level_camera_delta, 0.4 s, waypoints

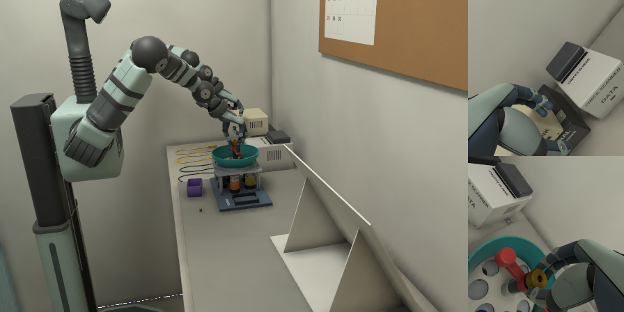R -17 428 1298, 0 100 0, 96 0 27, 19, tips 12 24 104, 20 55 105, 5 54 104, -8 36 47. L -29 424 1589, 1 100 0, -99 1 -17, 45, tips 12 -10 105, 20 -68 105, 6 -68 105, -9 -34 55. Base. Camera 620, -2 35 94, 100 5 0

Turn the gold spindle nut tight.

R499500503500574500484t505513496i499491498m500497499r500500500 L501500500500500500501t500500500i500500500m500500500r500500499 B500499500
